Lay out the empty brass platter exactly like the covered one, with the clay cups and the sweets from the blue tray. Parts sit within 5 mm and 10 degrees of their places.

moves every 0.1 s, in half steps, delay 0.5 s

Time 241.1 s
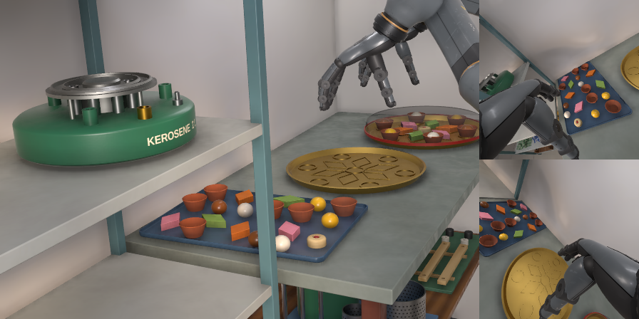C516 R585580660500600501404500527096t517487622i529606624m506607625r482607621e685555693 L552572572500600500596500472096t517513622i529394623m506393625r482393621e597565487

hold
B502500495
B507500483
B513500466
R498502505 L498502505 B519499451
R499504509 L497502510 B524499439
B527498433
B527498431
B526498433
R504498499 B525498439
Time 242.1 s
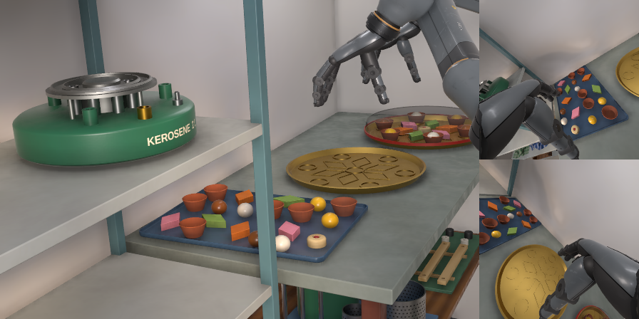C516 R589580670500600501406500535096t517487622i529606624m506607625r482607621e691555695 L548572586500600500593500464096t517513622i529394623m506393625r482393621e586565497

B521499449
R499500498 B516499462
B509499478
R500496494 L502498493
R499496492 L501498491
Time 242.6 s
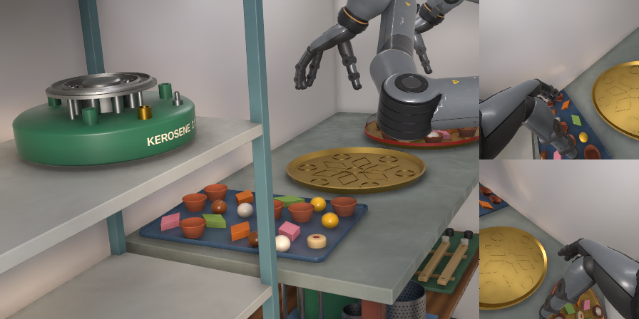C516 R607580701501600500418500558096t517487622i529606624m506607625r482607621e712555698 L546572630500600500581500442096t517513622i529394623m506393625r482393621e560565534

R500496494
hold
hold
hold
hold
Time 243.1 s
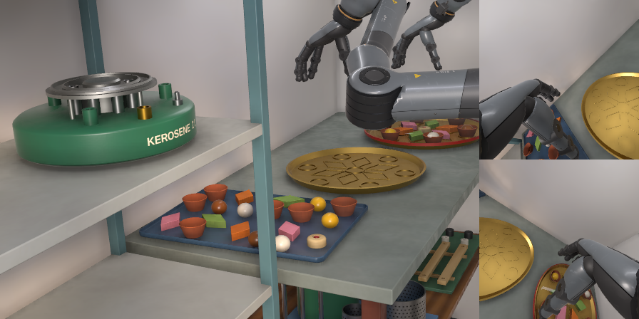C516 R613580709500600500423500563096t517487622i529606624m506607625r482607621e718555699 L548572643500600500577500436096t517513622i529394623m506393625r482393621e554565546

hold
hold
hold
B500500500
Lr500504501
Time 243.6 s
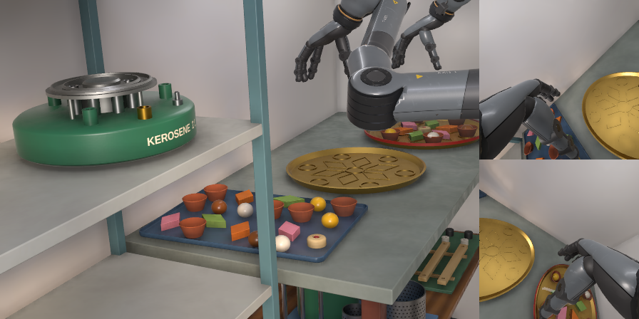C516 R613580709501600500423500563096t517487622i529606624m506607625r482607621e718555699 L547572643500600500577500436096t517513622i529394623m506393625r482393621e554565546

Lr502523499
Lr505557482
Lr505561457
Lr503542451
hold
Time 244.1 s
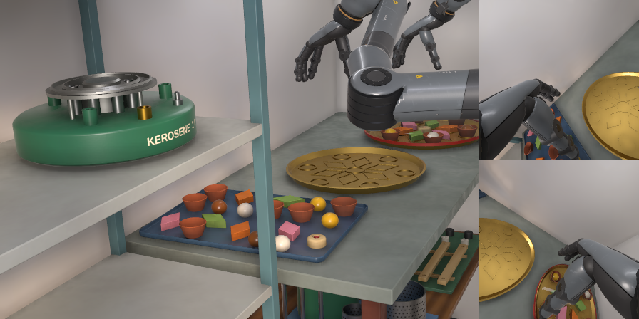C516 R613580709501600500423500564096t517487622i529606624m506607625r482607621e718555699 L547572643500600500577500436096t517513622i529394623m506393625r482395621e554565546

Lr500502486
Lr500501494
R501500504500502500500 L499500496t500496501i500503501m500504500r500499495
R504500518500506500500 L496500484t500491502i499509501m500509500
R511500534500512500500 L493500469500498500500t500489501i499511501m500512500
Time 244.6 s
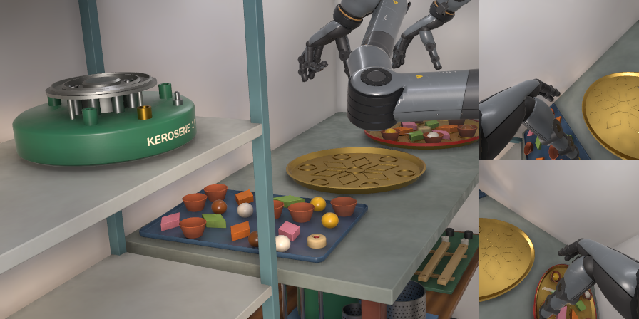C516 R613580709501600500423500564096t517487622i529606624m506607625r482607621e718555699 L547572643500600500577500436096t517513622i529394623m506393625r487460574e554565546

R517500551500520500500 L488500445500492500500t500488501i499512500m500512500
R521500569500526500500 L485500425500484500500t500488500i499511500m500512500
R524500583500526500500 L479498410500478500500t500488500i499512500m500512500
R524500589500526500500 L477498402500472500500t500488500i499512500m500512500
R526500593500526500500 L477500398500468500500t500495500i500502500m500502500
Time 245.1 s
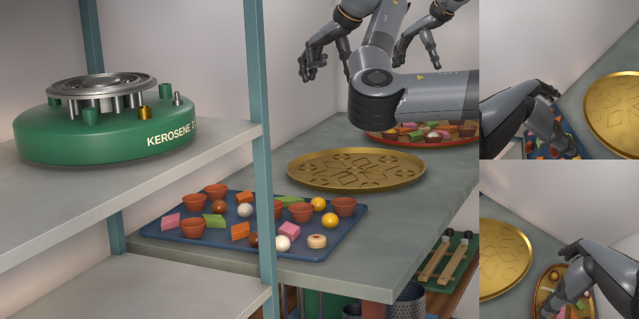C516 R614580713501600500426500567096t517487622i529606624m506607625r482607621e718555698 L546572639500600500577500436087t517505624i528403625m506401625r487460567e554566543

R528502592502526499500 L477500398497468499500t500501500i500501500m500501500
R528502594502526499500 L477498398497468499500t500497500i500502500m500503500e541466410
R525500591500524500500 L476498400500470500500e553458408
R523500581500522500500 L479500410500474500500
R522502571502520499500 L484500421497476499500t500489499i500506499m500505499r500500499e553464436
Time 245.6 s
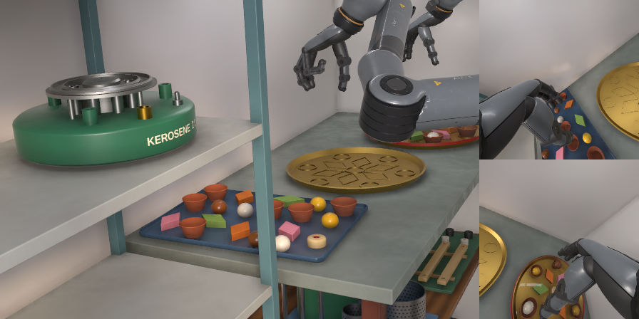C516 R621580738500600500446501584096t517487622i529606623m506607625r482607621e718555698 L540572612500600501591500458055t517489624i527418625m506417625r487460567e558564521

R518500566502522499500 L482504423497476499500t500499500i500501500m500501500r500501500e533512456
R517500564502524499500 L480514416500474500500r500500501e523556464
R512502555502522499500 L478532410500470500500r500500501e525572463
R509500537502518499500 L479554414498468501500e534556460
R506498521500512500500 L484574433497468499500e536530463
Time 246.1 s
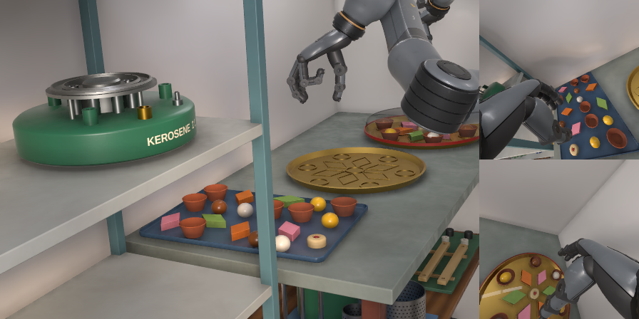C516 R627580759501600499464501593096t517487622i529606623m506607625r482607621e713556700 L535572589500600500598500480047t517485624i526421625m506421624r487460567e572554498

R505500509 L490590455497468499500e532512471
Re502498499 L495600476498468501500e523504481
L498604490500468500500e509492490
L499604498500468500500
L498606501500470500500
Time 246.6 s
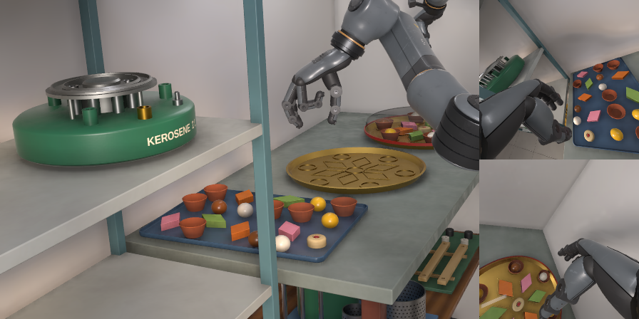C516 R631580772501600499482501598096t517487622i529606623m506607625r482607621e707556701 L530585567500600500599500510047t517485624i526421625m506421625r487460567e581569488

L498598501500470500500
L499584498500468500500
L499564498501470502500
L500542500501478502500
L502524499500488500500
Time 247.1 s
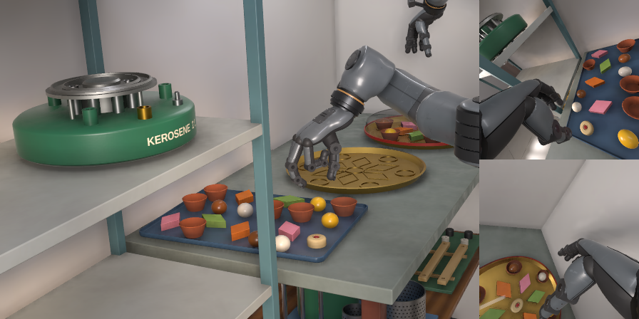C516 R631580772501600500482501598096t517487622i529606623m506607625r482607621e707556701 L530611565500600500593500536047t517485624i526421625m506421625r487460567e582565487

L502510499499494498500
L502502499
hold
hold
hold
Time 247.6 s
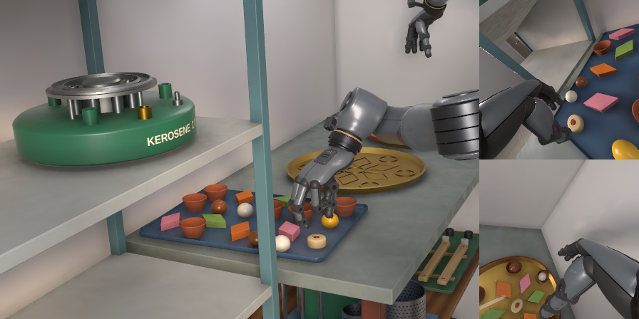C516 R631580772501600500482501598096t517487622i529606623m506607625r482607621e707556701 L529626565500600500583500556047t517485624i526421625m506421625r487460567e577567492

L501516508
L501534515
L500544513
R498500501 L500544506t500496500i500503500m500503500
L501532502t500494500i500505500m500505500
L502516499m500505500
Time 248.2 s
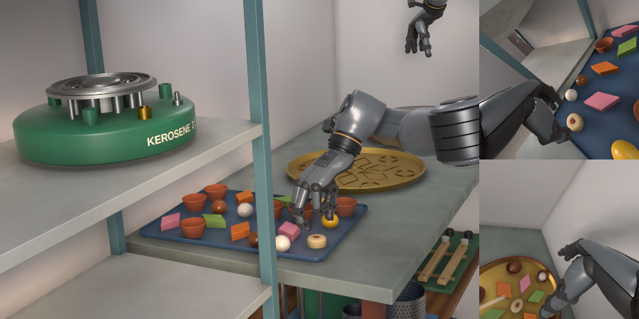C516 R631580772501600500482501598096t517487622i529606623m506607625r482607621e707556701 L530628565500600500582500557047t517485624i526421625m506421625r487460567e576569493

Lt500495500i499505500m500505500
Lt500496500i499505500m500505500
Lt500496500i499505500m500505500
Lt500496500i499506500m500505500
Lt499500500i500501500m500505500
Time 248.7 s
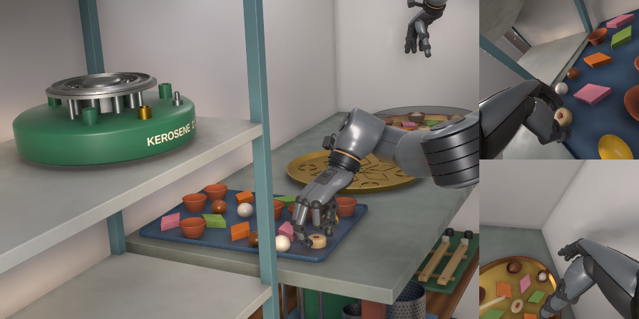C516 R630580772501600500482501598096t517487622i529606623m506607625r482607621e707556701 L530637567500600500582500557040t517482624i526425625m506425625r487460567e575577495

Lt500498499i500502499m500501499
Lt500493499i500503499m500501499r500500498
L500490500r500500497
L502478506t501495499i500502500
L508462521500506500500r500500497
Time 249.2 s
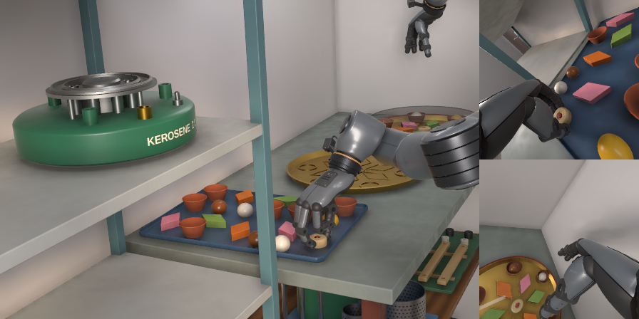C516 R631580772501600500482501598096t517487622i529606623m506607625r482607621e707556701 L530637567500600500582500557030t517478624i526431625m506432625r487460567e575577495

L513450540500514500500r500500497
L520454565500520500500i500503499
L528468588500526500500
L532482599500530500500e464540564
L531492602500530500500e465536573
